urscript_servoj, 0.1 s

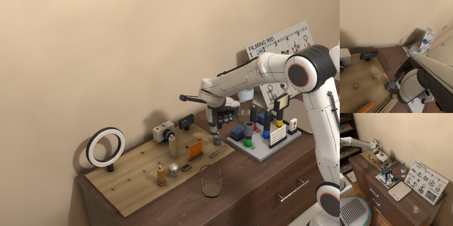R joints -1 19 108 -62 51 80, 652 -97 880, 0 0 -100, 51 -86 0, 26, tips 21 33 176, 22 100 178, 9 62 106, -14 57 94, -31 55 85. Torso joints 442. Base. Camera -320 829 1862, 67 -49 -55, -62 -78 -7
servoj([-0.0117, 0.3294, 1.8793, -1.0776, 0.8973, 1.3912])
rq_move(206)
set_thumb([0.021, 0.033, 0.176])
set_index([0.022, 0.100, 0.178])
set_middle([0.009, 0.062, 0.106])
set_ring([-0.014, 0.057, 0.094])
set_little([-0.031, 0.055, 0.085])
set_torso([0.442])
set_base([0.000, 0.000, 0.0000])

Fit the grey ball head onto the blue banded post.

servoj([-0.0113, 0.3602, 1.8942, -1.1024, 0.8615, 1.4505])
set_index([0.021, 0.100, 0.178])
set_little([-0.030, 0.056, 0.084])
